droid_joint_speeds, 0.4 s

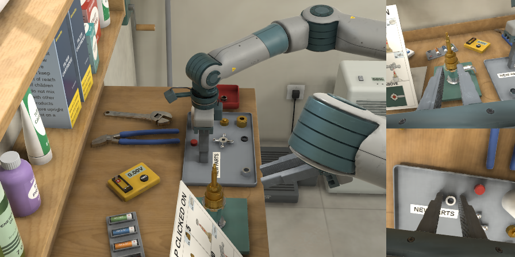R joints 89 24 -94 69 -90 86 -144, 741 -171 858, 0 -1 -100, 15 -99 1, 32. L joints 112 6 -118 137 46 -109 142, 566 44 1010, 90 14 -42, 16 -99 0, 26. Torso joints 642. Base. Camera 554 853 1775, 16 -76 -62, -98 -20 -1

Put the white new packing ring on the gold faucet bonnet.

[0.02, 0.00, 0.01, 0.00, 0.01, 0.02, 0.00, 1.00, 0.00, 0.00, 0.00, 0.00, 0.00, 0.00, 0.00, 0.79, 0.000, 0.000, 0.000, 0.000]
